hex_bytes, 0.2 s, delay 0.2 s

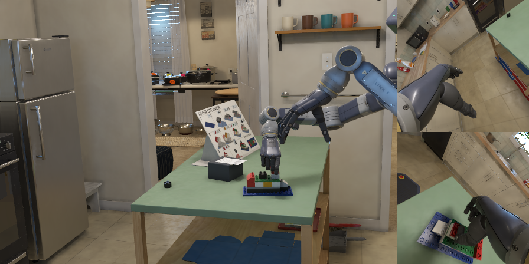R 271 544 1751, 0 100 0, -9 0 -100, 20, tips 17 22 105, 17 72 108, 6 43 74, -10 40 66, -22 39 60. L 275 290 1248, 0 100 0, 98 0 -21, 96, tips 15 12 123, 21 -106 124, 4 -106 125, -13 -107 122, -28 -104 102. Base. Camera 1426, -1 20 98, 100 5 0

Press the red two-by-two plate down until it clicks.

8027F8837800800800C6F8047FC80C8008008008008008008008008008008008008048037FD800800800000800800800800800800800800800800800800800800800800800800
